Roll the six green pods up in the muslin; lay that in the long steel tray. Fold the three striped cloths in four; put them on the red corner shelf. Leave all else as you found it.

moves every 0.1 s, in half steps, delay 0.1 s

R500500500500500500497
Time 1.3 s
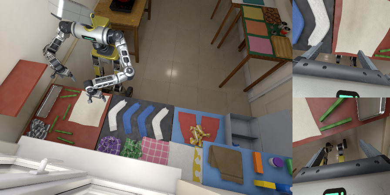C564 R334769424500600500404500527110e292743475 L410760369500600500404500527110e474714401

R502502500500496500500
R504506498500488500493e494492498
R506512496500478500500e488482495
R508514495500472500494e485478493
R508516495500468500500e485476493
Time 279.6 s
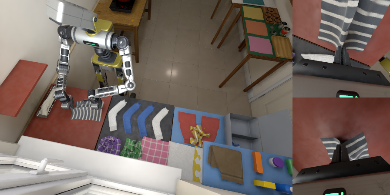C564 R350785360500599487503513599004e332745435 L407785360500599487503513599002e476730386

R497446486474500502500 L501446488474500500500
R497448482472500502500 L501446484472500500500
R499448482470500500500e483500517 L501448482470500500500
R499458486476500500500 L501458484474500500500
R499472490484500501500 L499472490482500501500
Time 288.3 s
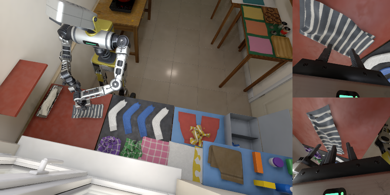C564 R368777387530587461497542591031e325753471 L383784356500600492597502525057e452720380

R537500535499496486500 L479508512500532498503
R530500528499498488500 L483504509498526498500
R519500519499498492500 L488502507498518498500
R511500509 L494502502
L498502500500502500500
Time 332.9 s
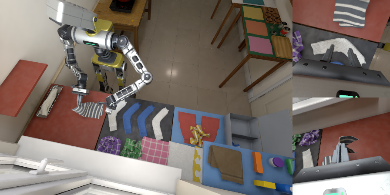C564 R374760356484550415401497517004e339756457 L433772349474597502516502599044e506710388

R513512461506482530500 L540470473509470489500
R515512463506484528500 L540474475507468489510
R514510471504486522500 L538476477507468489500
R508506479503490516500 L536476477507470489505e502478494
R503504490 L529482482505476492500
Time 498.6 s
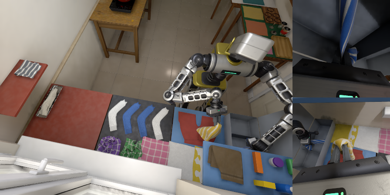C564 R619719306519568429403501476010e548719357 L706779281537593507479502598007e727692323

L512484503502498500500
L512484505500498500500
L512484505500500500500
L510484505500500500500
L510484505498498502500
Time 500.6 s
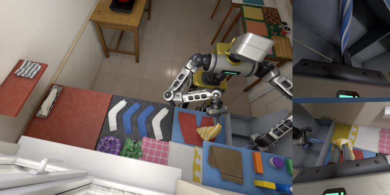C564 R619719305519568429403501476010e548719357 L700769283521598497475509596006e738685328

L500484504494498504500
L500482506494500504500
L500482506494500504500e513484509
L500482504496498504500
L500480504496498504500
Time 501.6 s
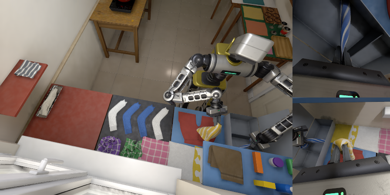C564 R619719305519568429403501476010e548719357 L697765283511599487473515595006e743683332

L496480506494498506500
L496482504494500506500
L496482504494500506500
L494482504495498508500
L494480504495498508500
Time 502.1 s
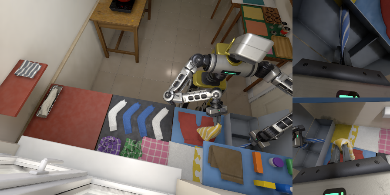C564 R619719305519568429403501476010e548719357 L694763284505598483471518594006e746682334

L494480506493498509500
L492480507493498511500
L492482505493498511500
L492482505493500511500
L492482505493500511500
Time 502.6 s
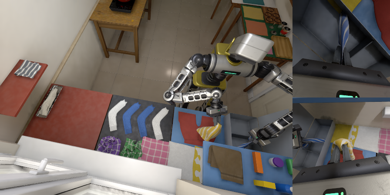C564 R619719305519568429403501476010e548719357 L692761285496597477468520592006e749683336

L490482507493498511500
L490482507493498511500
L490482507493498511500
L490482507493498511500
L490482505493500511500
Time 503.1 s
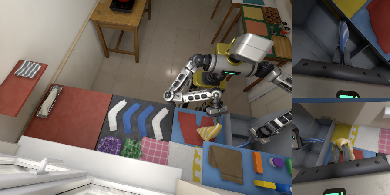C564 R619719305519568429403501476010e548719357 L689759286488595472464523591006e752683339

L490482505493500513500
L490482507493498513500
L490482507493498511500
L492482505492500507500
hold
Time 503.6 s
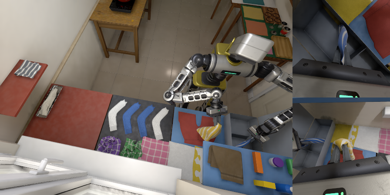C564 R619719305519568429403501476010e548719357 L686758287481592466461524589006e755685342

hold
hold
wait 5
L504496500502496498500
L506508494507490491500
L507518489511484483500
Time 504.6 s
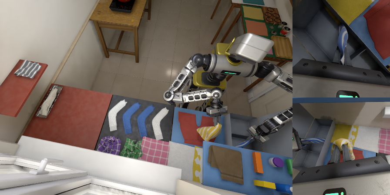C564 R619719306518568429403501476010e548719357 L686759286483593467460525588006e754685341

L511528487514480479500
L511536485514478477500e445498456
L511538485514478477490
L511534487512476479500
L511534489511474485500
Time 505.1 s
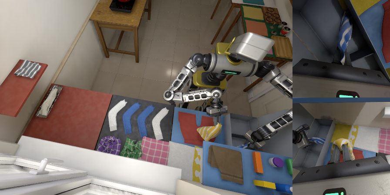C564 R619719306518568429403501476010e548719357 L689768282508597479447523582005e742685331

L511532487507470491500
L509532489504466496500
L509532489502464498500
L511532489502464498500
L511532489500464498500
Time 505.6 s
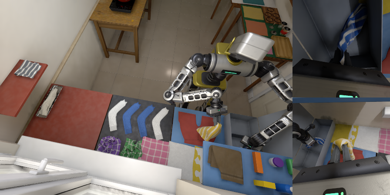C564 R619719306518568429403501476010e548719357 L692777279520597489426522563005e732690326

L509530491500464498500
L509530491500466500500
L509530489500466500500e477518494
L511526491500464498500e477516494
L510522493500464498500e480514495
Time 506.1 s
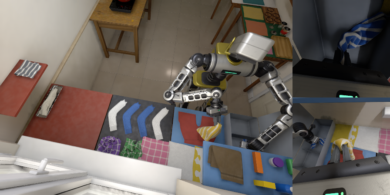C564 R619719306518568429403501476010e548719357 L695785276524597497409523535005e727697324

L508514495496466500500e492514499
L506508496492466501500e498508500
L506506498492464499500
L504504498492464499500
L504504498492466501500
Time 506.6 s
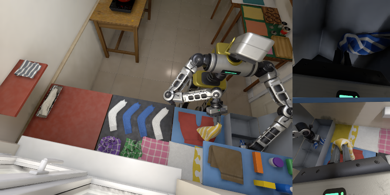C564 R619719306518568429403501476010e548719357 L697789275525597501403525501005e724700323

L504504496492466501500
L506504498492466501500
L506504498492466499500
L506504498492464499500
L504504498492464501500
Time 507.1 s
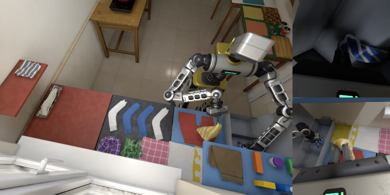C564 R619719306519568429403501476010e548719357 L698790274525597501408524468005e724701324

L504502498492466501500e498498498
L506502498492466499500
L504502498492466499500
L504506498492466501500
L504504498492464501500
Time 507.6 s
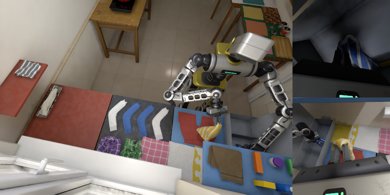C564 R619719306519568429403501476010e548719357 L699791274524597502424520438005e723702323

L504504498492464499500
L506504500492464499500
L506504500492466499500
L506504498492466499500
L506504498492464499500e496498498
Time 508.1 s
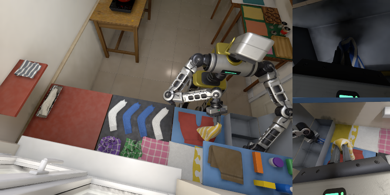C564 R619719306519568429403501476010e548719357 L700792273523597502449514415005e723703324

L506504498492464499500
L508502497492464499500
L508504499494464498500
L510504497494464496500
L510506497492464497500
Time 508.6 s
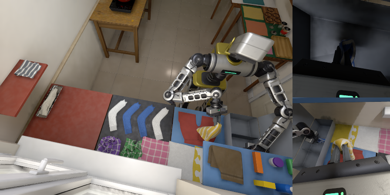C564 R619719306519568429403501476010e548719357 L700792273522598503480507402005e723704324

L512506499492464497500
L514506499492464499500
L514506499494464496500
L514506499496470496500
L514506499496480496500
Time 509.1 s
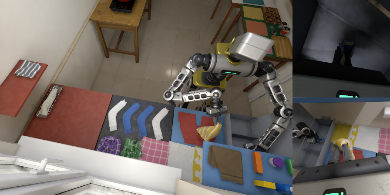C564 R619719306519568429403501476010e548719357 L700793272521598503512500401005e723705324

L516506501498488496500
hold
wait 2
L518506503502498494500
L522506504501498490500
L527506506503498488500
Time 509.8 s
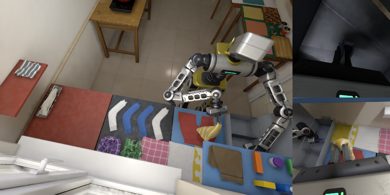C564 R619719306519568429403501476010e548719357 L700793272521598502518498402005e723705324

L529506508503500488500e494496496
L531506510503500486500
L533506510503498486500
L535506509505498484500
L537506511505498484500
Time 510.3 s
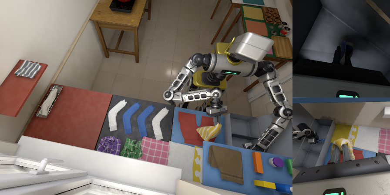C564 R619719306519568429403501476010e548719357 L702793273527596502517498401005e722704324

L537508511503496484500
L541508511503496484500
L541506513505498484500
L543506513505498482500
L541508513505496482500
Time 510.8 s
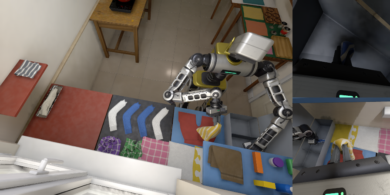C564 R618719306519568429403501476010e548719357 L704793274535594503515497401006e721704323

L539506513505496484500
L541506515507498483500
L543506515507498481500
L541508515505498482500
L537506513505498486500
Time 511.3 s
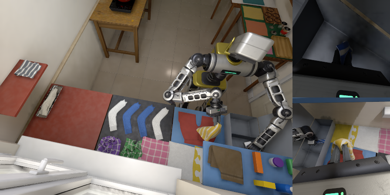C564 R619719306519568429403501476010e548719357 L708793276543590504515497401006e720705323

L535506511505498488500
L535506511
hold
L533506510503496490500
hold
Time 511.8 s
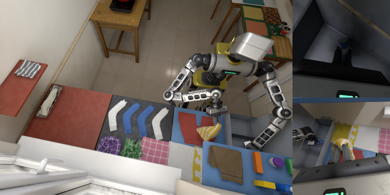C564 R618719306519568429403501476010e548719357 L709793277546589504514497401006e720705323

hold
L533504508
L533500510503496488500
L531496510
L531492508501498488500
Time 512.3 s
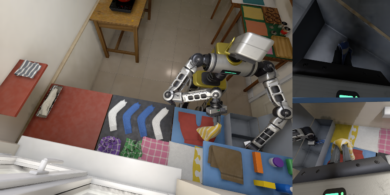C564 R619719306519568429403501476010e548719357 L709793277547588503514496401006e720704323

L533492508501498488500
L531492508501496486500
L531490508499496486500
L531488508
L529488506501496488500
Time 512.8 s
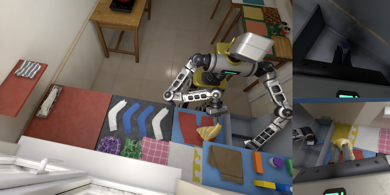C564 R619719306519568429403501476010e548719357 L710790277550587501514493401006e721703323

L526490504499496488500
L526488504499498488500
L527488506499498488500
L527488506499498488500e502490498
L527488506499498488500e502490498
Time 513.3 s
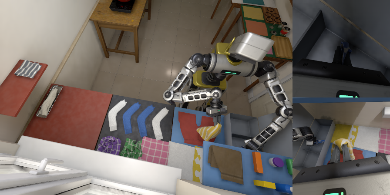C564 R619719306519568429403501476010e548719357 L710787278553585499514490401005e722701323

L526486504499496488500e502492500
L526486504499496488500e498494498
L526486504499496488500
L529486506499496488500
L529486506499496488500
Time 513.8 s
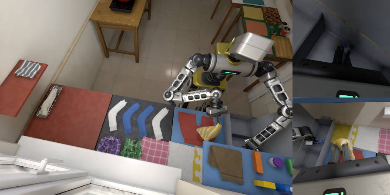C564 R619719306519568429403501476010e548719357 L709784277555584497514487402005e722698322

L529486506499496486500
L531484506
L528484504499498488500
L530484504499496486500
L531484506499496486500
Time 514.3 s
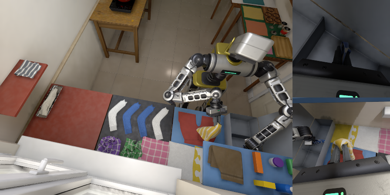C564 R619719306519568429403501476010e548719357 L709781278557582494513485402005e722696322

L531482506499496486500
L533482506499496486500e506500502
L532482504499496486500e506504502
L534482505499496486500e510502503
L534482505499494486500
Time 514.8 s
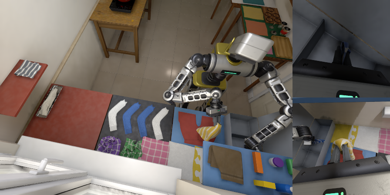C564 R618719305519568429403502476010e548719357 L709778278559580492511482402005e723695322

L534480505497494484500
L536480505499496484500
L538480505499498486500
L538478505499498486500
L538478505499496484500
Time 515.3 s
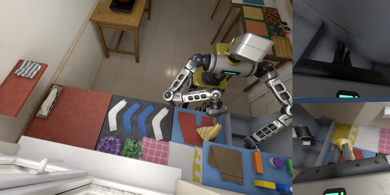C564 R618719305519568429403502476010e548719357 L708775278560579489509480402005e724694323

L540478505499496482500
L540476505
L540474505499496484500
L542474505499496484500
L544474505499496482500
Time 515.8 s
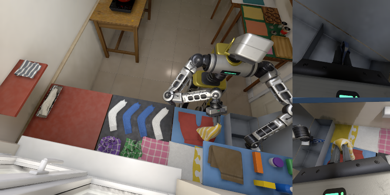C564 R618719305519568429403502476010e548719357 L708772278561578486505479402005e725693323

L502500504500500500500
hold
hold
L518494501500496494500
R498500502 L516492501
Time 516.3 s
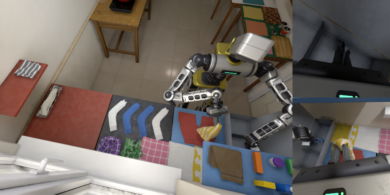C564 R619719306519568429403501476010e548719357 L706773278558580485504479402005e725693323

hold
R502498502
hold
R504498502 L518494503
hold
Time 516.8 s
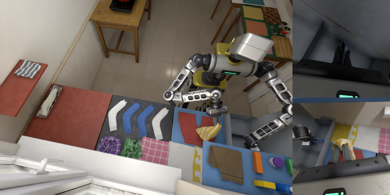C564 R619719306519568429403501476010e548719357 L706773278559580485504479402005e725693323

hold
hold
hold
hold
hold
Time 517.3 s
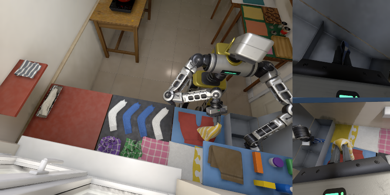C564 R619719306519568429403501476010e548719357 L706773278559580485504479402005e725693323

hold
hold
hold
hold
hold
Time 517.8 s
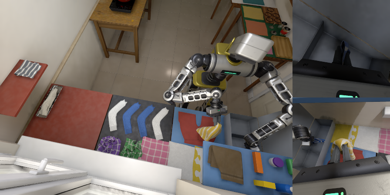C564 R619719306519568429403501476010e548719357 L706773278559580485504479402005e725693323

hold
hold
hold
hold
hold
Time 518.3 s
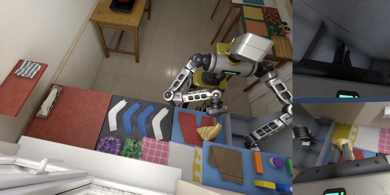C564 R619719306519568429403501476010e548719357 L706773278559580485504479402005e725693323

hold
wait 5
L518490501499498492500
L520486503499498490500
L522482502499498488500
L524480502497496488500
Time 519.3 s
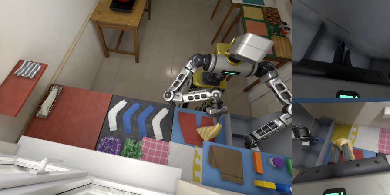C564 R619719306519568429403501476010e548719357 L706772278560579484503478402005e725693323

L526478502497496486500
R502498502 L530478504497496486500
L530476504497496484500
L534476503
L536474503499494484500
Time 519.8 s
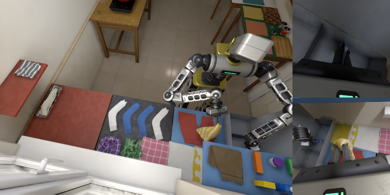C564 R618719305519568429403502476010e548719357 L706769278562576482500477403005e725692323

L538472505497494482500
L540472505497492480500
L538474505497494480500e496484498
L534474505499494482500e496486498
L532474504499494482500
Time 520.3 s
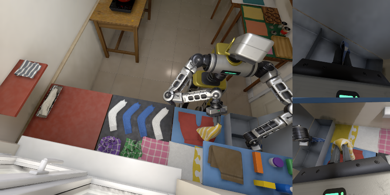C564 R619719305519568429403501476010e548719357 L708766278566572480499475403005e725690322

L528476504497496486500
L526476504497496486500
L528476504497496484500
L528474504497496484500
L508484503499500492500
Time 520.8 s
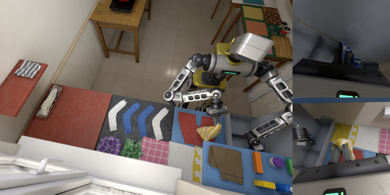C564 R619719306519568429403501476010e548719357 L713761279573565480498473404004e725688322

R496502500 L498488500502502496500
L496488498502504498500
L500488500502504498500
L504488502
L502488502500502498500
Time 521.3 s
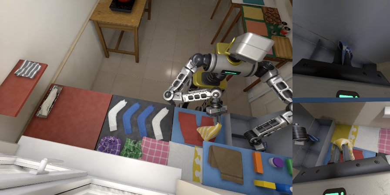C564 R619719306519568429403501476010e548719357 L713758279575563479495474404004e724686322

R502498498 L502488502500504498500
L502488500502504496500
R502500500 L502488500
L500488500500502498500
L500488500500504498500
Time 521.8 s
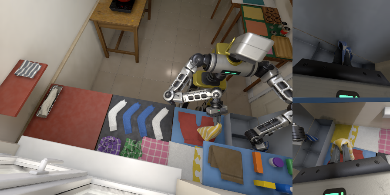C564 R619719306518568429403501476010e548719357 L713755279576561478492475404004e725685323

L500488502
L500488502502502498500
L500488500502502498500
L500488500502504498500
L500488500
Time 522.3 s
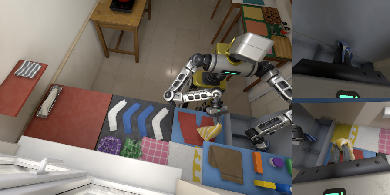C564 R619719306518568429403501476010e548719357 L713751279576560476489476404004e726683323

L500488502500502498500e498488500
L500488502500502498500
hold
hold
hold
